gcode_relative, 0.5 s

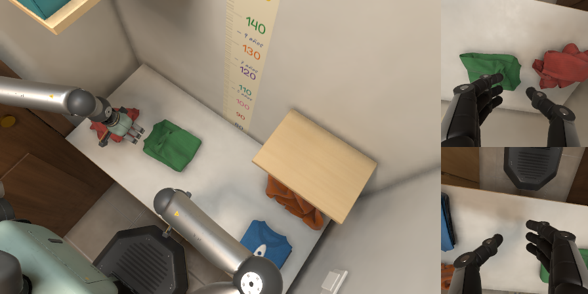R 398 -128 153, 0 0 -100, -18 98 0, 39, tips 0 -29 145, 23 28 147, 0 28 147, -23 28 146. L 518 219 202, 17 -2 -99, -5 100 -2, 39, tips 0 29 145, 23 -28 147, 0 -28 146, -23 -28 147. Base. Camera 358 -300 1176, 29 20 -94, 58 -82 1

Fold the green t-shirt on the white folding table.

T1 G91 G1 X0.1 Y-0.3 Z-0.1 A0.0 B0.0 C0.0 S39.5
T2 G91 G1 X7.7 Y-19.2 Z0.4 A0.5 B-0.2 C-2.1 S39.6
M100 (base) 0.0 0.0 2.3
